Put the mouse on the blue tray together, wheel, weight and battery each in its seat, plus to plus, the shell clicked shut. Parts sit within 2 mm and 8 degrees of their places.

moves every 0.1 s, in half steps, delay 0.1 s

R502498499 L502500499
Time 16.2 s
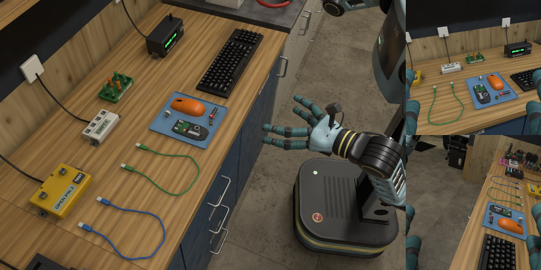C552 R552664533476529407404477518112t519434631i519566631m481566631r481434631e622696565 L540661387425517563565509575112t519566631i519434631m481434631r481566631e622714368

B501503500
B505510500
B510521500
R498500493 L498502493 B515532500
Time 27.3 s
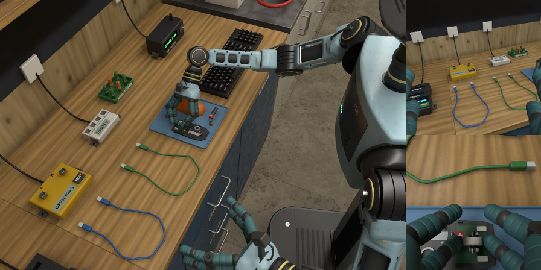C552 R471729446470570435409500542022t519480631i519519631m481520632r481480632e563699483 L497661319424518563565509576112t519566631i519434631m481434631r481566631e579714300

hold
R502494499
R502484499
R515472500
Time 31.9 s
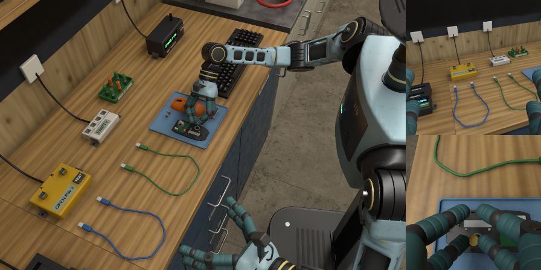C552 R485725443473575440409501542006t519489631i519511631m481512632r481488632e574701490 L496661319424518563565509576112t519566631i519434631m481434631r481566631e579714300

hold
hold
hold
hold
hold
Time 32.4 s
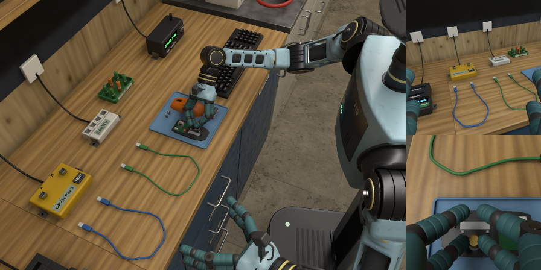C552 R484728442472575440409500542006t519489631i519511631m481512632r481488632e574702489 L497661319424518563565509576112t519566631i519434631m481434631r481566631e579714300

R502504501
R503508503
R503512503
R503512503
R502510501
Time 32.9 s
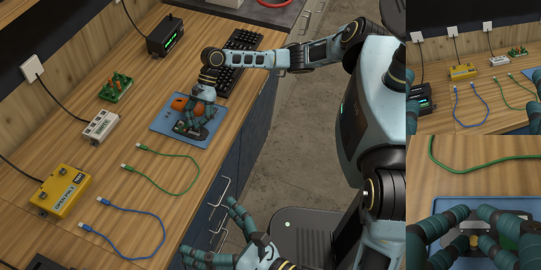C552 R484729443472575440409500542006t519489631i519511631m481511632r481489632e574702488 L497661319424518563565509576112t519566631i519434631m481434631r481566631e579714300

R502508501
hold
R502502501
hold
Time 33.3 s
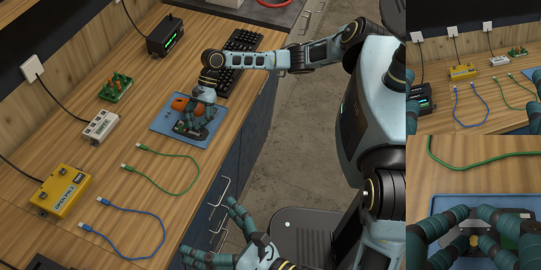C552 R485731443472575440409500542006t519489631i519511631m481512632r481488632e574703488 L497661319424518563565509576112t519566631i519434631m481434631r481566631e579714300

Rm500499499r500501499
Rm500498498
hold
Rm500498500r500502500
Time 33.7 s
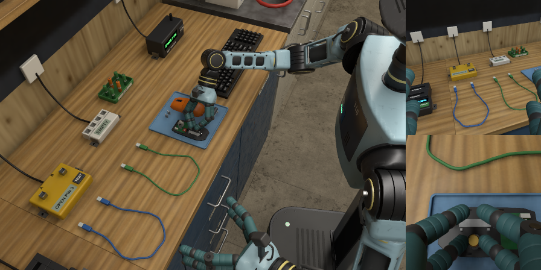C552 R485731443472575440409500542006t519489631i519511631m481513632r481487632e574703488 L497661319424518563565509576112t519566631i519434631m481434631r481566631e579714300

Rt500499500i500501500m500500501r500501500
Rt500496500i500504500m500503501r500498500
Rt500494500i500506500m500505500r500496500
Rt500494500i500507500m500507499r500492499
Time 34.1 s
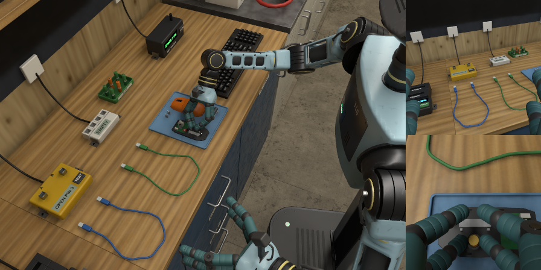C552 R485731443472575440409500542008t519488631i519512631m481514632r481486632e574703488 L497661319424518563565509576112t519566631i519434631m481434631r481566631e579714300

Rt500495500m500505499r500495499
Rm500502499
hold
R502490501
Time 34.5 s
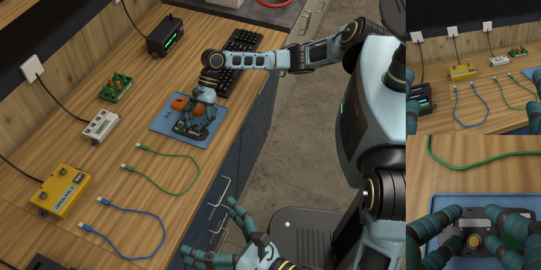C552 R485731443472575440409500542021t519481631i519518631m481520631r481481631e574703488 L497661319424518563565509576112t519566631i519434631m481434631r481566631e579714300

R504480501
R510464509501500502500
R523454521
R543460544503500505500
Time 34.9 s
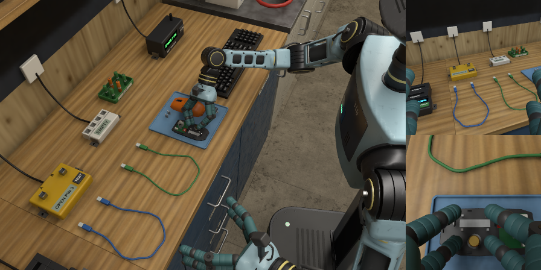C552 R485728443472575440409500542022t519481631i519519631m481519631r481480631e574702489 L497661319424518563565509576112t519566631i519434631m481434631r481566631e579714300

R560476564504502507500
R568496573504502507500
R563506567502500507500
R545518545501500504500
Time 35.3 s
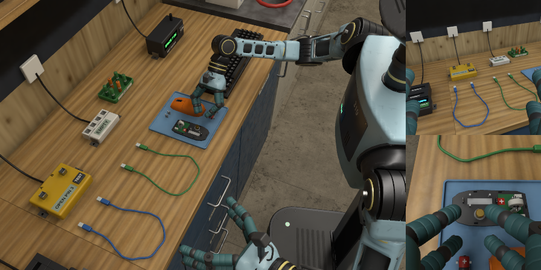C552 R493723452468575442410495543022t519481631i519519631m481519631r481480631e584700496 L497661319424517563565509576112t519566631i519434631m481434631r481566631e579714300

R524524524501500502500
R510520507
hold
hold
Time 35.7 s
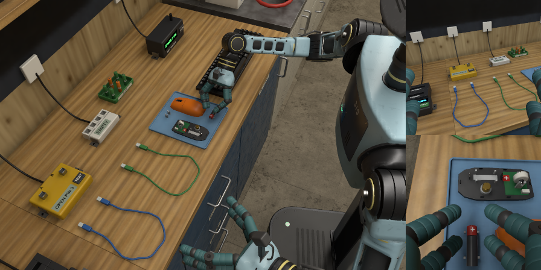C552 R498726458466574442410493543022t519481631i519519631m481519631r481480631e592699499 L497661319424518563565509576112t519566631i519434631m481434631r481566631e579714300

R502500501
hold
R502502501
R502512501
R502524501500498500500
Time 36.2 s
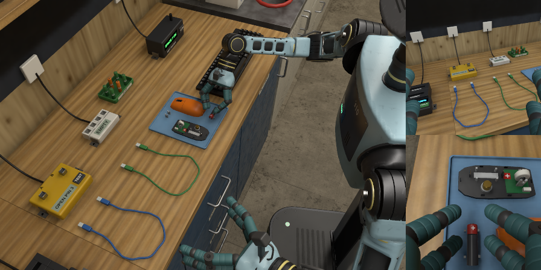C552 R499727459466575443410493543022t519481631i519519631m481519631r481480631e592699499 L497661319424518563565509576112t519566631i519434631m481434631r481566631e579714300

R502530501
R502526501
R502516499
hold
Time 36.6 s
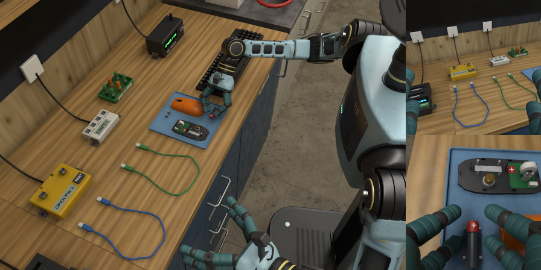C552 R499732459467575442410493543022t519481631i519519631m481519631r481480631e592700498 L497661319424518563565509576112t519566631i519434631m481434631r481566631e579714300

hold
hold
Rt500508500i500492500m500492500r500508500
Rr500509500
hold
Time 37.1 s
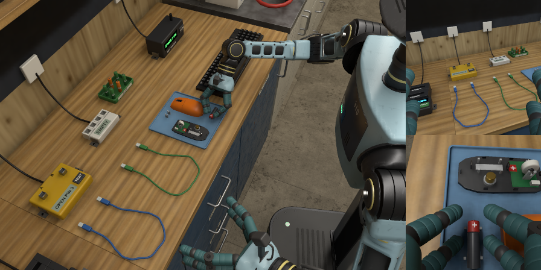C552 R499732459467575442410493543015t519484631i519516631m481516631r481483631e592701497 L497661319424518563565509576112t519566631i519434631m481434631r481566631e579714300

Rr500504500
Rm500495499r500505499
Rm500492498r500507499
Rm500490498r500508498
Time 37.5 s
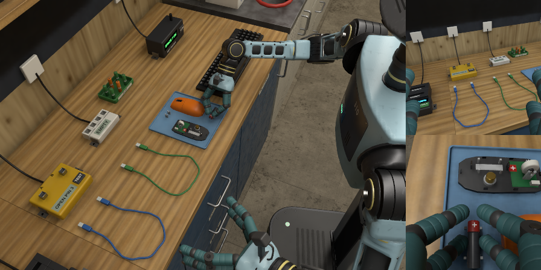C552 R499732459467575442410493543006t519489631i519511631m481513632r481487632e592701497 L497661319424518563565509576112t519566631i519434631m481434631r481566631e579714300

Rm500489497r500510497
Rm500487496r500511496
Rm500486494r500513495
hold
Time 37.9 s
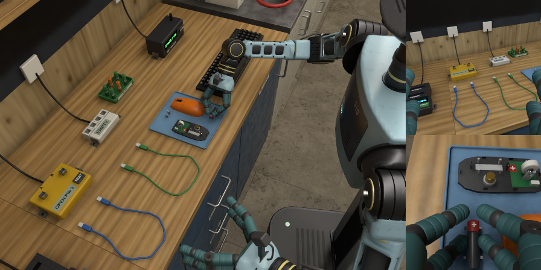C552 R499732459467575442410493543006t519489631i519511631m481512632r481487632e592701497 L497661319424518563565509576112t519566631i519434631m481434631r481566631e579714300

hold
R502490499
R502476499500502500500
R501464498502514501500
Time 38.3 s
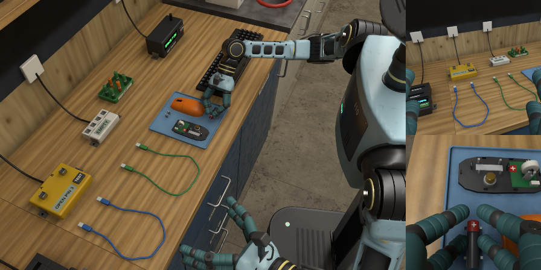C552 R499731458467575442410493543006t519489631i519511631m481512632r481487632e592700498 L497661319424518563565509576112t519566631i519434631m481434631r481566631e579714300

R499458498503526503500
R494460492505536504500
R488464484507542504500
R484474478508546502500
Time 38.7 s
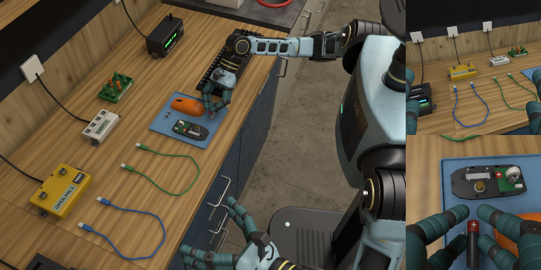C552 R498725458458576450417491556006t519489631i519511631m481512632r481487632e594699499 L497661319424518563565509576112t519566631i519434631m481434631r481566631e579714300

R481484473508548502500
R481490473508548502500
R481494473507548504500
R480496475507548504500
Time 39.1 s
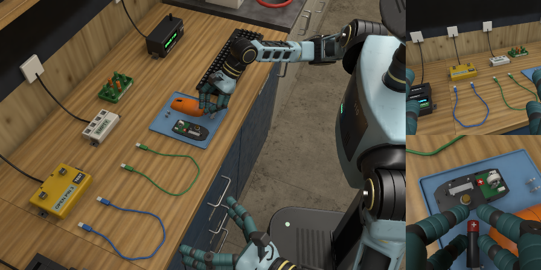C552 R494722454445577467436487576006t519489631i519511631m481512632r481487632e594701497 L497661319424518563565509576112t519566631i519434631m481434631r481566631e579714300

R480498475507546504500
R482498476507546504500
R482498476507548504500
R482498476509548505500
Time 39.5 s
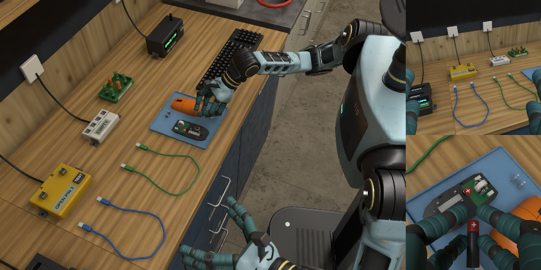C552 R490722450437577487460482590006t519489631i519511631m481512632r481487632e589707490 L497661319424518563565509576112t519566631i519434631m481434631r481566631e579714300

R482498476510548503500
R482498476510548503500
R482500476508548502500
R480500475508548502500
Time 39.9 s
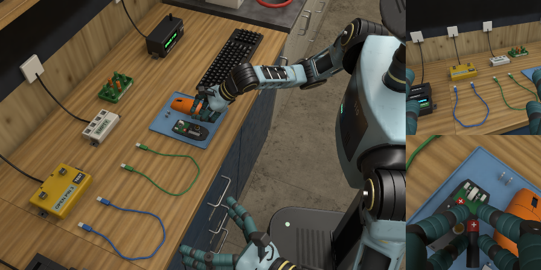C552 R487722447436576509487477597006t519489631i519511631m481512632r481487632e582711480 L497661319424518563565509576112t519566631i519434631m481434631r481566631e579714300

R480500475508546502500
R478500475510546503500
R478504475510546503500
R478510475508546502500
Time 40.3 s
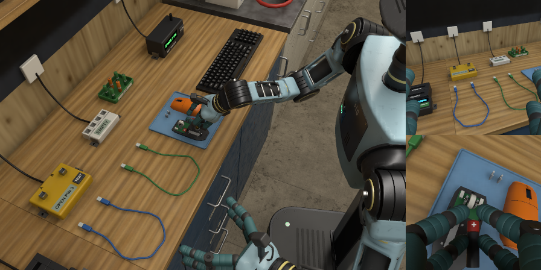C552 R483722443440574531515473595006t519489631i519511631m481512632r481487632e574713468 L497661319424518563565509576112t519566631i519434631m481434631r481566631e579714300

R482518476507544504500
R490522484505534504500
R496522493503522503500
R502516501502510501500
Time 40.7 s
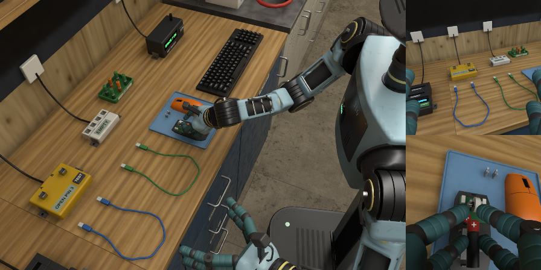C552 R480725440448571547538469587006t519489631i519511631m481512632r481487632e567712457 L496661319424518563565509576112t519566631i519434631m481434631r481566631e579714300

hold
hold
R502500501
hold
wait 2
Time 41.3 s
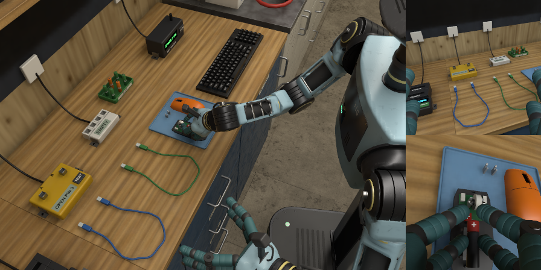C552 R480727440450571549540469586006t519489631i519511631m481512632r481487632e566712455 L497661319424518563565509576112t519566631i519434631m481434631r481566631e579714300

R501500502
Re496498507
hold
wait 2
R502506501
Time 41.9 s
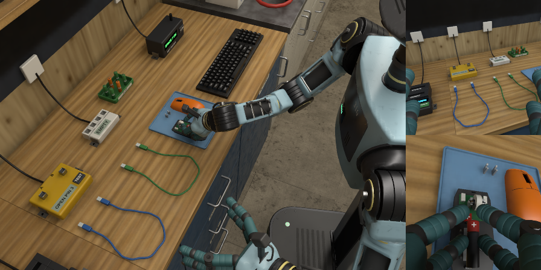C552 R480727440450571549540469586006t519489631i519511631m481512632r481487632e566712456 L497661319424518563565509576112t519566631i519434631m481434631r481566631e579714300

R502512499
R502516499
R502514501
hold
